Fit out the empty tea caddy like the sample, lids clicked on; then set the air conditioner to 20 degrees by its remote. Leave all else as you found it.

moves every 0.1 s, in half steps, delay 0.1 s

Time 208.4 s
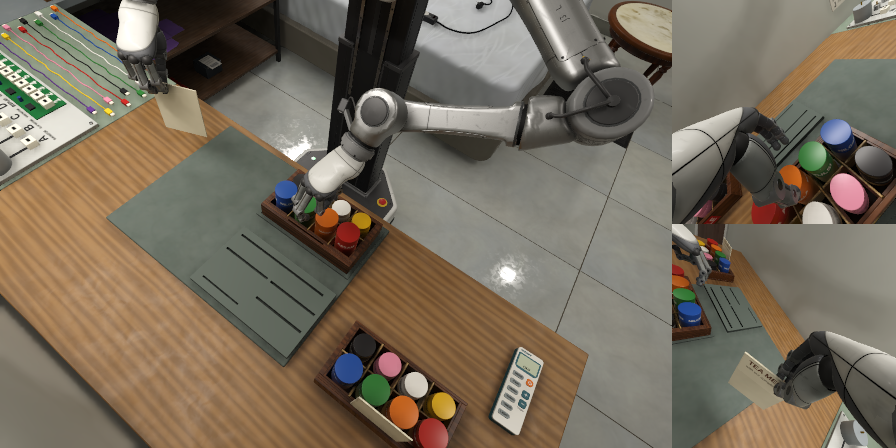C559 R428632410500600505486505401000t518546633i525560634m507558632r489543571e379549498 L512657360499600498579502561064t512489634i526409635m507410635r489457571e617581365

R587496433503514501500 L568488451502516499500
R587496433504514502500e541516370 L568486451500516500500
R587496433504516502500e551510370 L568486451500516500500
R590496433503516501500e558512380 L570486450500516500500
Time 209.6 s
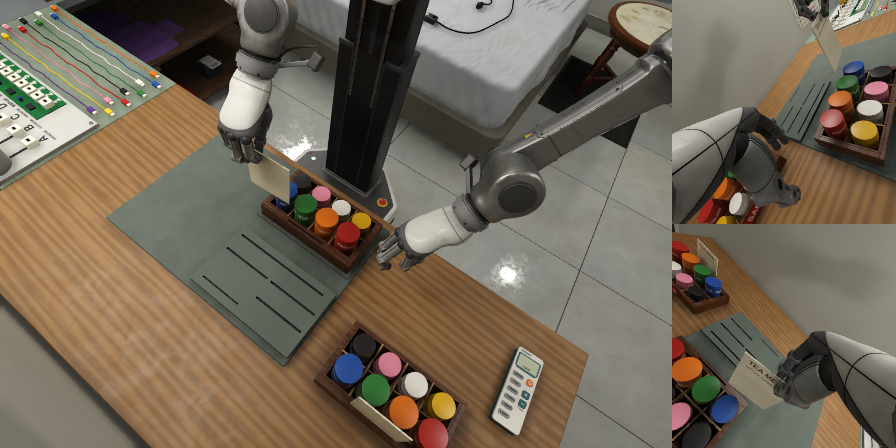C559 R480631369502599514456514411000t518546633i525560634m507558632r489543571e417556435 L552651329499600500595501531064t512489634i526409635m507410635r489457571e631541371

R550498460500508500500e565502457 L540490470499510498500
R557500456501510502500 L548490464499510498500e453454474
R558506458501510502500 L556490461501512497500e465472481
R548524467500508500500 L562490460501516497500e479492488
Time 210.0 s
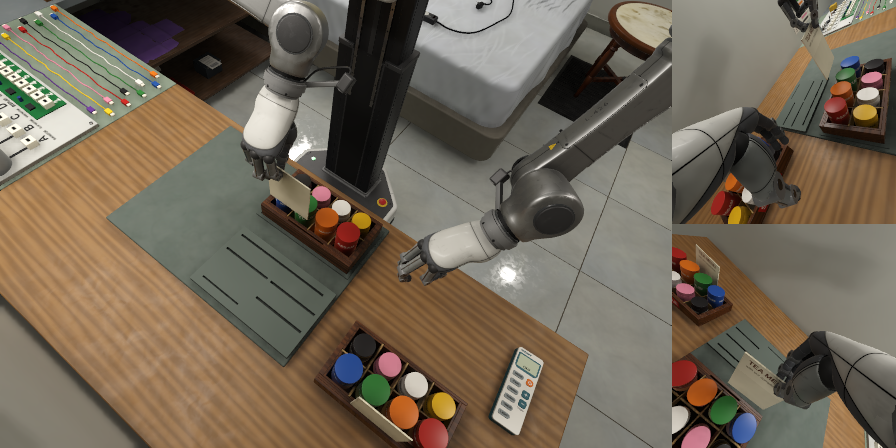C559 R490631361502599516451515414000t518546633i525560634m507558632r489543571e428556428 L560649323499600499597502524064t512489634i526409635m507410635r489457571e624532368

R530542480 L562490462501516497500e489506491
R510556493499502498500 L550490470502512499500e494514492
R499556503 L534490479502508499500e494514492
R496532505 L518494490
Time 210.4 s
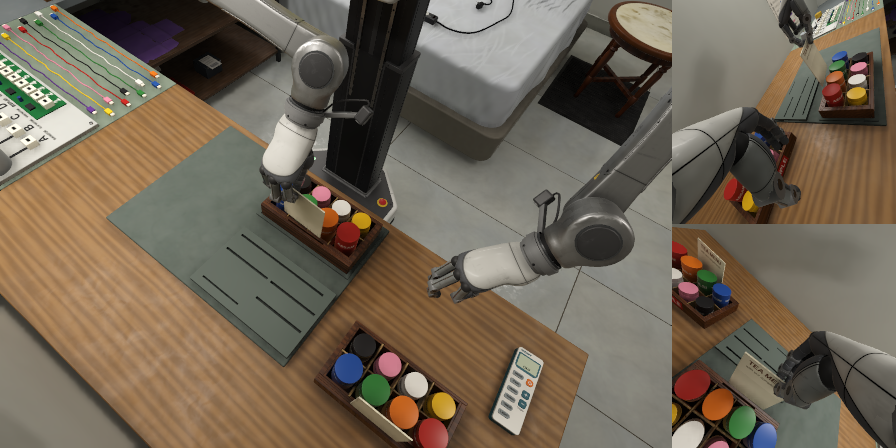C559 R495642356503599516448516416000t518546633i525560634m507558632r489543571e438564424 L573647314499600500599501514064t512489634i526409635m507410635r489457571e623532367

R498510504498500501500
R499498503
hold
hold
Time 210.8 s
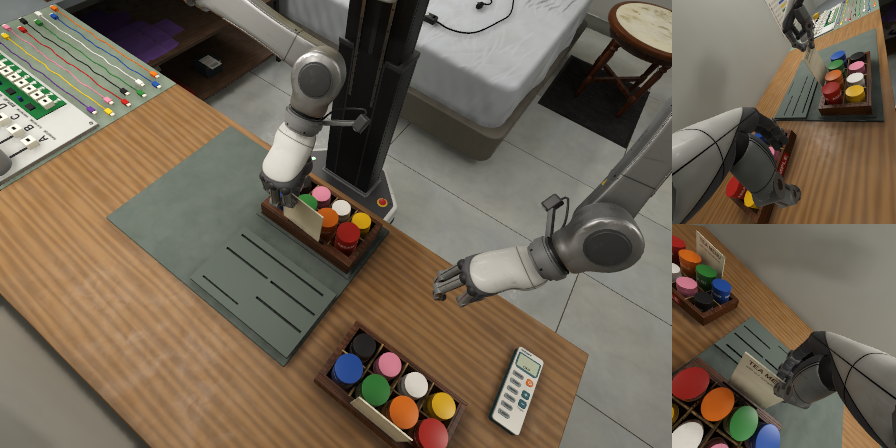C559 R495643357503599516448515416000t518546633i525560634m507558632r489543571e438565424 L573647313500600500599500514064t512489634i526409635m507410635r489457571e623532367

hold
R498496504 L495496503
hold
L498496504
hold
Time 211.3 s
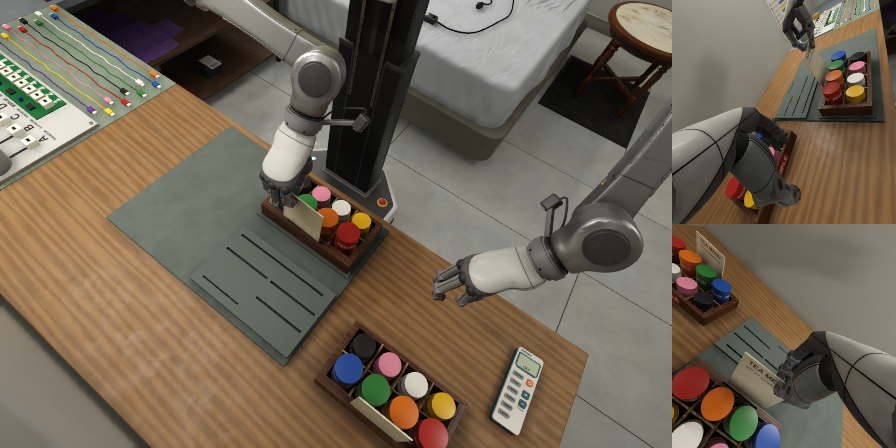C559 R495643357503599516448515416000t518546633i525560634m507558632r489543571e438565424 L573647314500600500599500514064t512489634i526409635m507410635r489457571e623532367

hold
R500504507501500497500
R499510513502498496500
R498512511
R499508506
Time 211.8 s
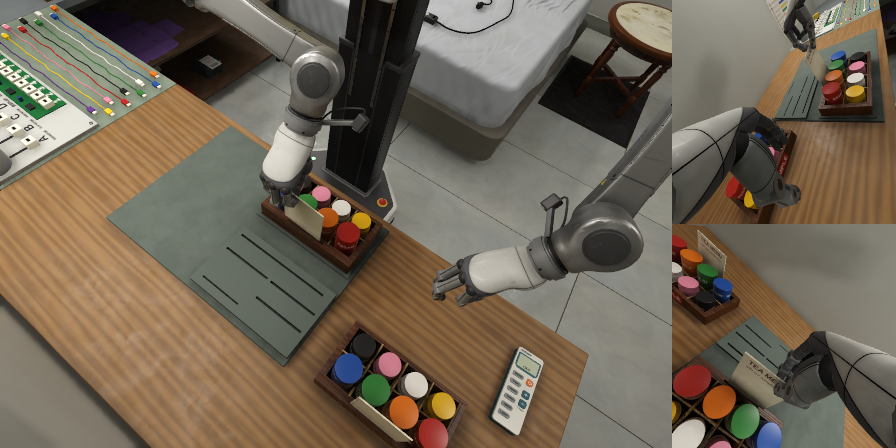C559 R495645358504598517449517416000t518546633i525560634m507558632r489543571e437566425 L573647314500600500599500514064t512489634i526409635m507410635r489457571e623532367

R501504504
R499502503
R498502501500502500500
R498500501500504500500
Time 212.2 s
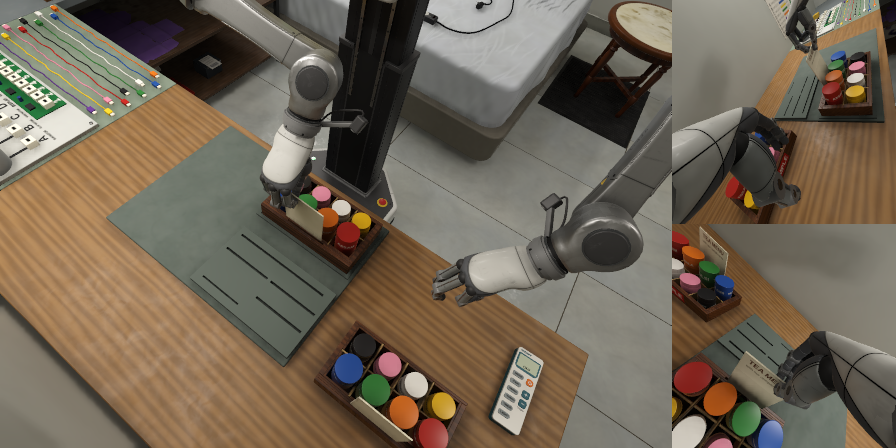C559 R495646358504598517449517416000t518546633i525560634m507558632r489543571e437567425 L573647314500600500599500514064t512489634i526409635m507410635r489457571e623532367

R497500502498504501500
R498498504497504502500
R502498506495504503500
R504498509493504505500
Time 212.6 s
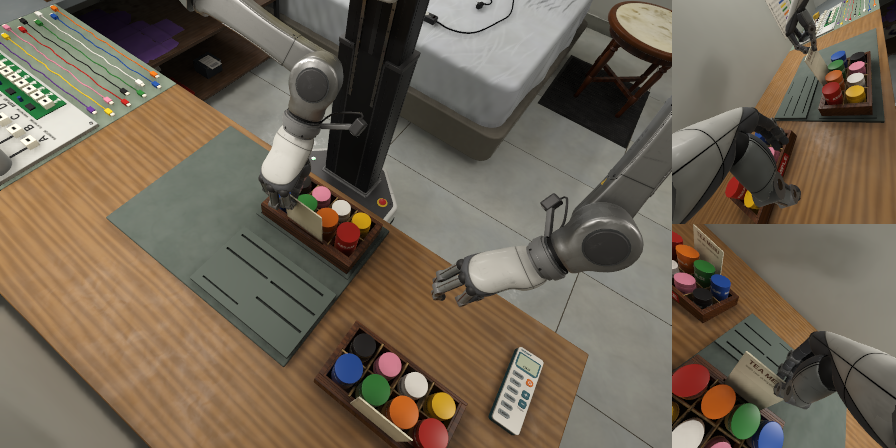C559 R495646358504599515446515417000t518546633i525560634m507558633r489543571e438568425 L573647314500600500599500514064t512489634i526409635m507410635r489457571e623532367

R506498513491502508500
R510498515490498510500
R514498517488496508500
R512500518490494507500
